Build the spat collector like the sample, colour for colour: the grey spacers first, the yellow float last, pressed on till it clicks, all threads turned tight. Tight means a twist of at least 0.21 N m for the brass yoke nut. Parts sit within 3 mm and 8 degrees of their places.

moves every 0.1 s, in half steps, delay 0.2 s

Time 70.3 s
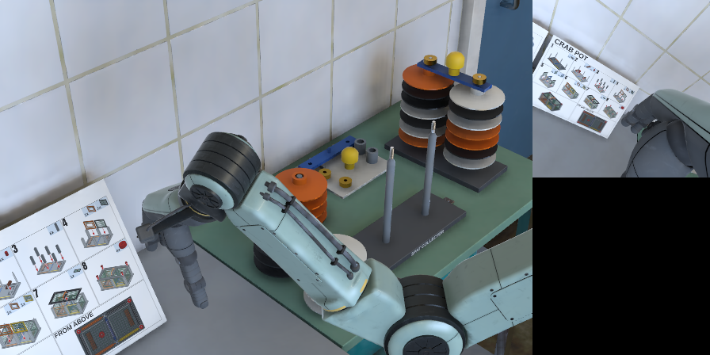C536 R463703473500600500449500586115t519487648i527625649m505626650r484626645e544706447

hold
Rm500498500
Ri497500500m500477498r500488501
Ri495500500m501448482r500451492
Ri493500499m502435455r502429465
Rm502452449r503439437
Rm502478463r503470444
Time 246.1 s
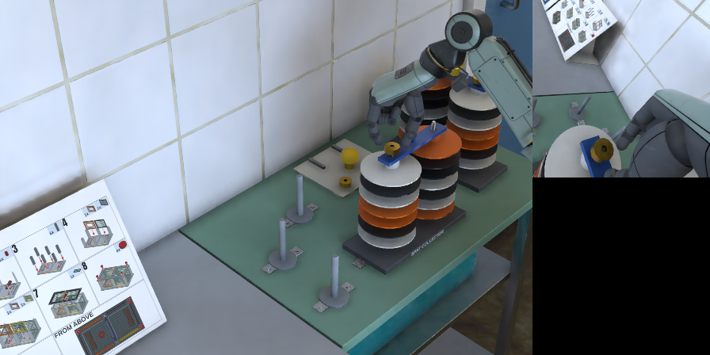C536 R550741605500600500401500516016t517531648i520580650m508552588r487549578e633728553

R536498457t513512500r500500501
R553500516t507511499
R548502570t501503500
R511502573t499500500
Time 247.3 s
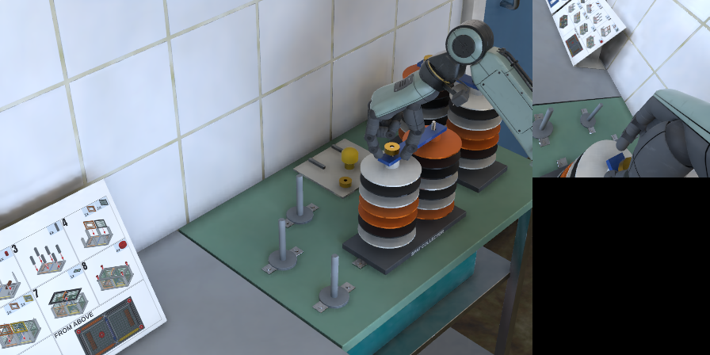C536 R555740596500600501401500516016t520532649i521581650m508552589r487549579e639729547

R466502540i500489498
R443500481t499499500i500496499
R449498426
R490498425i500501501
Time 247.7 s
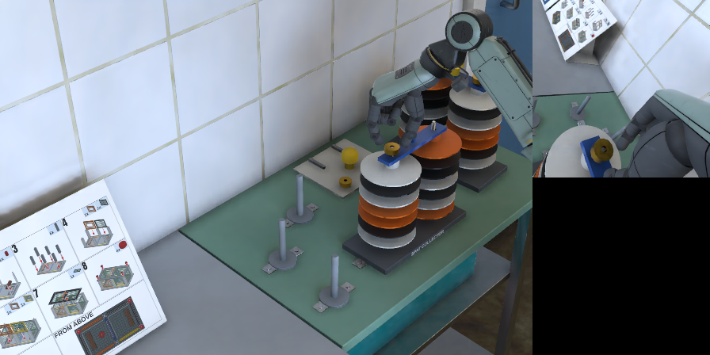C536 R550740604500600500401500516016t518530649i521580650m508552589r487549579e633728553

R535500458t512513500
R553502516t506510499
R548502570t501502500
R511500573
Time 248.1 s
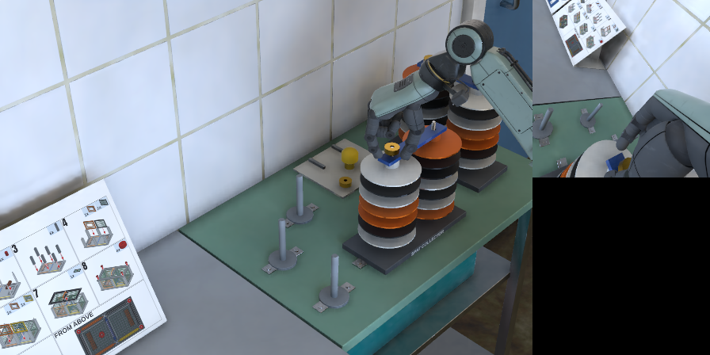C536 R555740596500600501401500516016t521532649i521582651m508552589r487549579e639729547

R465502537i499489498
R443500481t499499500i500495499
R450498429i500499500
R490498425
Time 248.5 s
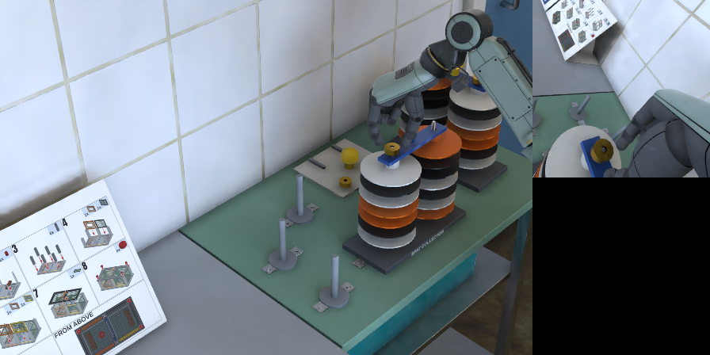C536 R550741604500600500401500516017t517530649i520580650m508552589r487549579e633728553

R533498457t511513499i500501500
R538500503t506510499
R510502537t501502500
R492502540
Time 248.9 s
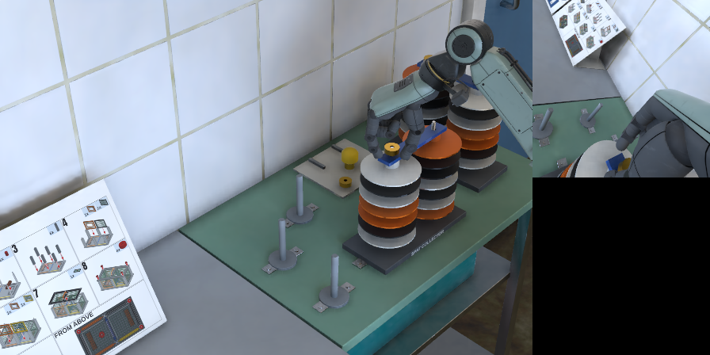C536 R554740595500600501401500516015t520532648i520581650m508552589r487549579e639729547

R493500519
Rt499499500
hold
R501498498500500500500
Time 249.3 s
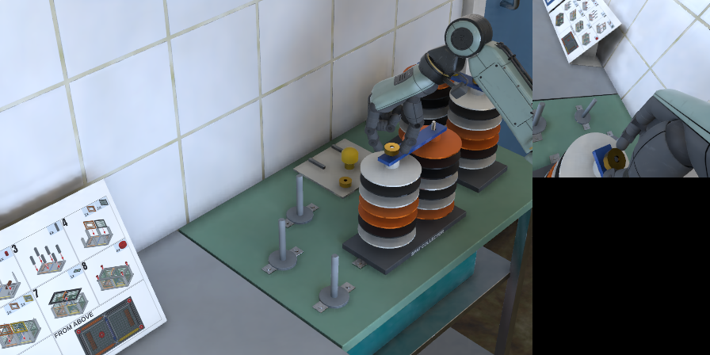C536 R553740601500600500401500516017t520531649i520581650m508552589r487549579e636729550

R499500502
R503502507
R526502523
R537500535
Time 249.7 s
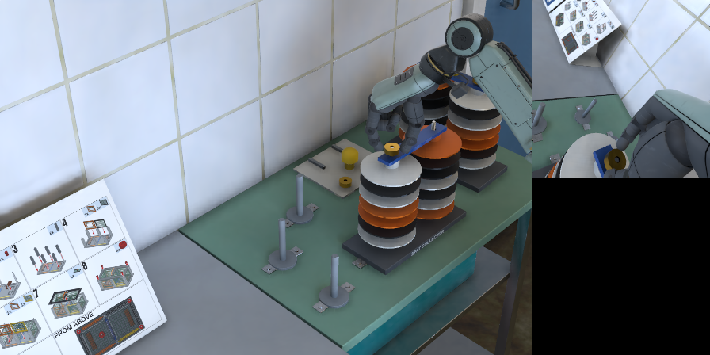C536 R553740601500600500401500516016t520531649i520581650m508552589r487549579e636729550

R496498526
R451500500
R441502454
R463500423
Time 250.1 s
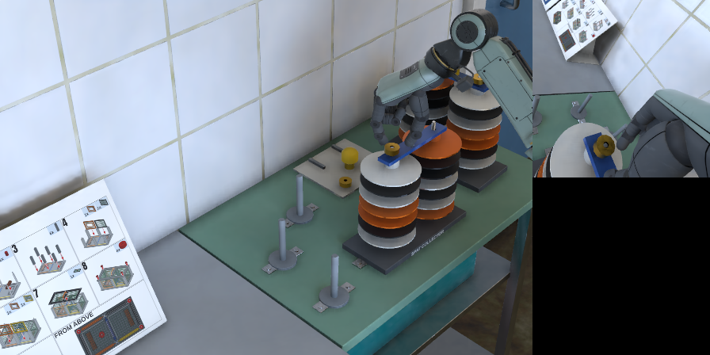C536 R552740605500600500401500516016t520531649i520581650m508552589r487549579e634728553

R513498437
R550498484t510516499
R555500544t503506499
R534502578t501501500
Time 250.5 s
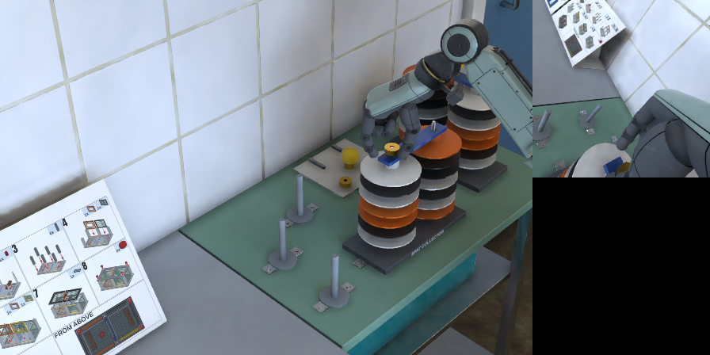C536 R553740595500600501401500516017t519531649i520581650m508552589r487549579e638729548

R487502563t498499500i499493499
R451502514t499498500i500490498
R445498452t499499500i500497499
R466498418i500499500
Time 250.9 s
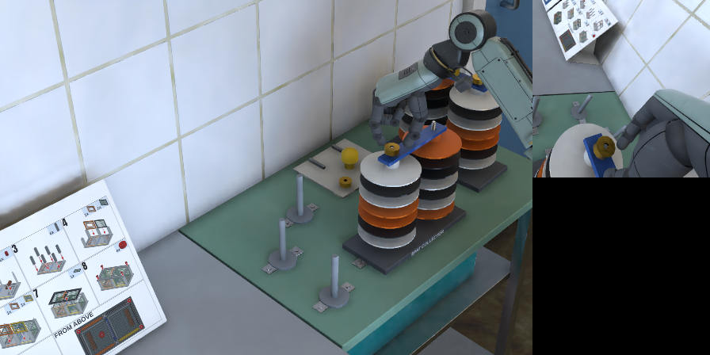C536 R552740606500600499401500516015t520532649i520581650m508552589r487549579e634728553

R513498437i500501501
R548500487t509514499
R556502546t503505500
R534502578t501501500
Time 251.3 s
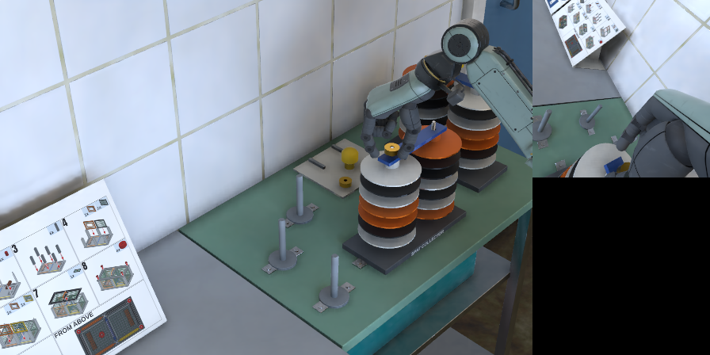C536 R553740595500600501401500516016t519531649i520581650m508552589r487549579e638729548

R488502561t499499500i499493498
R450500512i500491498
R444498454i500498499
R465498420
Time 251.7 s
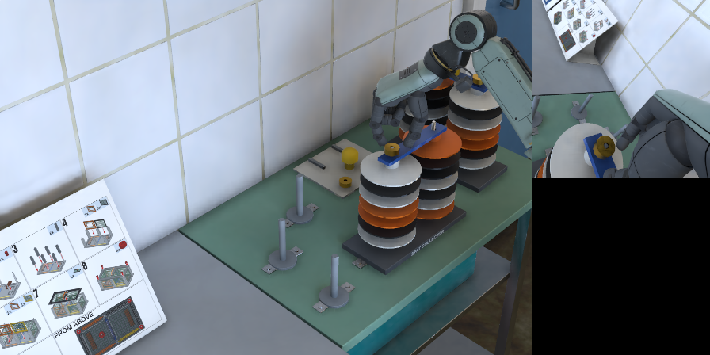C536 R552740606500600499401500516015t520532649i520580650m508552589r487549579e634728553

R513500437t508507500i500501500
R549500486t509514499
R554502545t503505499
R533502579t500501500
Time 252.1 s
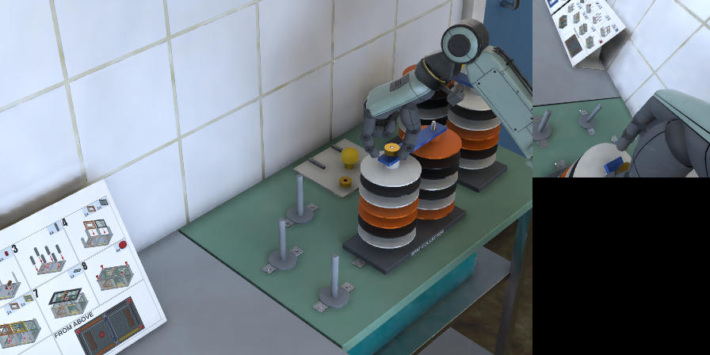C536 R553740595500600501401500516016t520531649i520581650m508552589r487549579e638729547

R490502562t499499500i499493499
R452502513i500491499
R444498454i500498500
R465498420
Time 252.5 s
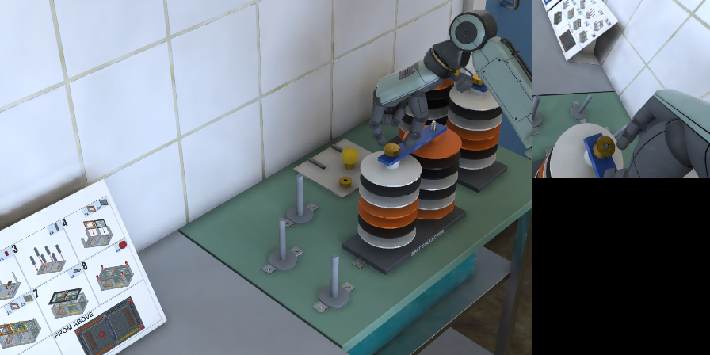C536 R552741606500600499401500516015t520532648i520581650m508552589r487549579e634728553

R513498437
R548498487t508514499
R553502547t502504500
R534502578t500501500
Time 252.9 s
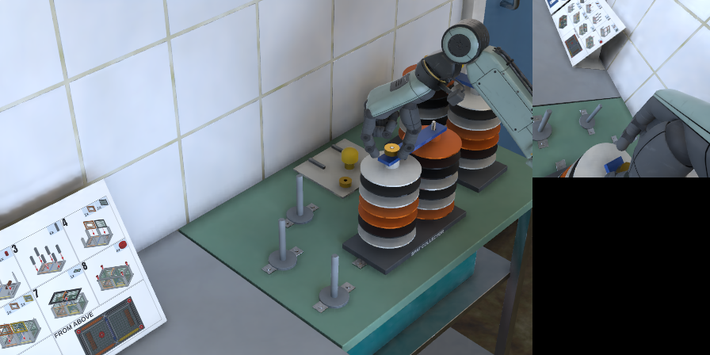C536 R553740595500600501401500516016t520531649i520580650m508552589r487549579e638729548

R489502559t499499500
R450502512i500491499
R444498454i500498500
R465498420
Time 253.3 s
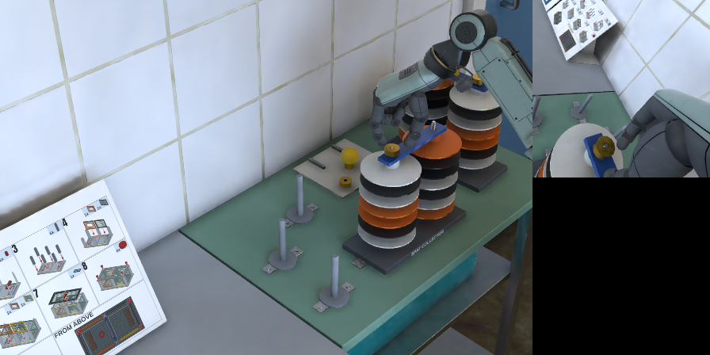C536 R552740606500600499401500516015t520532648i520581650m508552589r487549579e634728553

R513498437
R548500487t509514499
R553502547t503505500
R534502578t500501500
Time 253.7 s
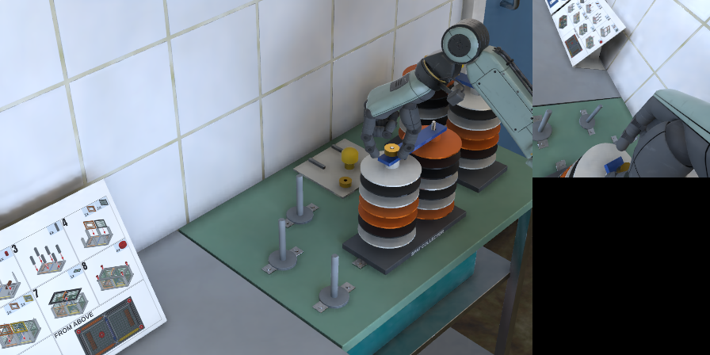C536 R553740595500600501401500516016t519531648i520580650m508552589r487549579e638729547

R490502562
R456500518t499499500i500491498
R472498478i500498499
R499498460
